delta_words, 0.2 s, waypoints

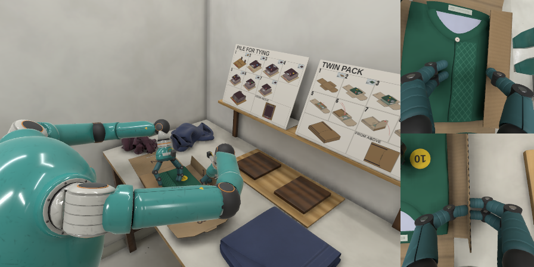R 40 725 922, -20 89 41, 86 -4 51, 0, tips 0 -6 126, 12 9 130, -12 8 129. L -141 708 911, 14 87 -48, -84 -15 -52, 70, tips 0 44 144, 12 -43 146, -12 -43 145. Base. Camera 757, 0 47 89, 100 1 0

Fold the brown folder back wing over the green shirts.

R left 4 up 6 near 1 tipaway 4 tipright 6t500513492i500488492m500488493 L left 3 down 10 near 1 tipnear 1 tipleft 2 close 1t500498500i500500500m500499502
